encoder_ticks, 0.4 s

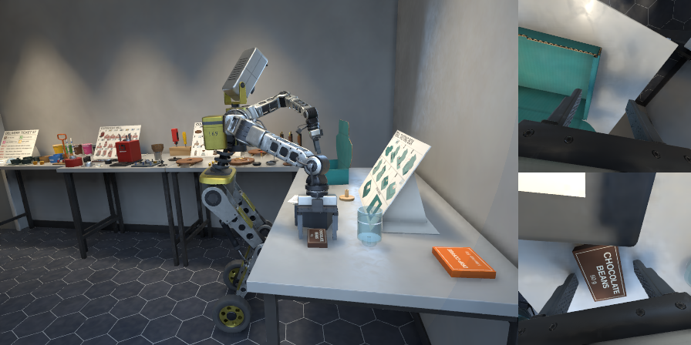R joints 86 76 -114 42 102 -67 62, 339 -723 15, -3 -16 -99, 99 -12 -1, 87. L joints 112 31 -115 104 95 -69 70, 464 112 127, 18 0 -98, 0 100 0, 70. Torso joints 349. Base. Camera 221 -1571 418, -5 97 -23, 100 4 -6
3028,2912,746,2522,3209,1289,2759,87,3318,2396,735,3230,3132,1264,2843,70,349,0,0,2048

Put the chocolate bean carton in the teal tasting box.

3024,2911,747,2520,3211,1292,2758,47,3318,2396,735,3229,3132,1264,2843,70,349,0,0,2048
